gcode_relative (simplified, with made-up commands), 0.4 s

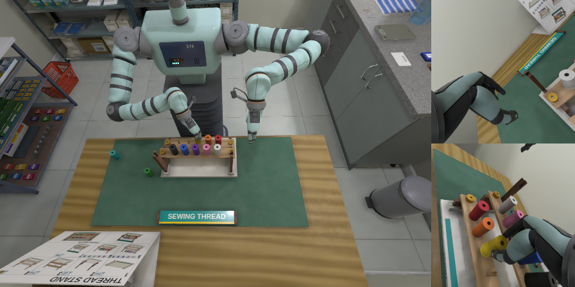R 375 46 145, 0 0 -100, 82 57 0, 12, tips 13 22 104, 12 57 105, 5 38 53. L 447 270 267, 0 -1 -100, -100 0 0, 25, tips 12 -13 104, 12 -65 105, 5 -36 62. Base. Camera 830 178 913, -48 -5 -88, -1 100 -5

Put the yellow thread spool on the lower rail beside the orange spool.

T1 G91 G1 X0.1 Y0.0 Z-9.2 A0.0 B0.0 C0.0 S0.0
T2 G91 G1 X0.0 Y0.0 Z0.0 A0.0 B0.0 C0.0 S25.0
